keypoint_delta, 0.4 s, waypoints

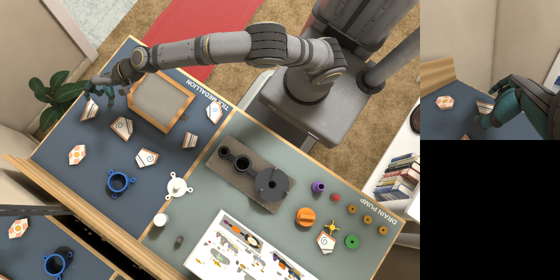R -321 971 306, -31 75 -58, -90 -4 43, 35, tips 12 6 104, 13 72 105, 5 37 62. Base. Camera 1075, 0 98 20, 100 0 0

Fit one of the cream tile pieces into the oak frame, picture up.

R448534534517496495521500483t500501500i500500500m500500500 B500500500
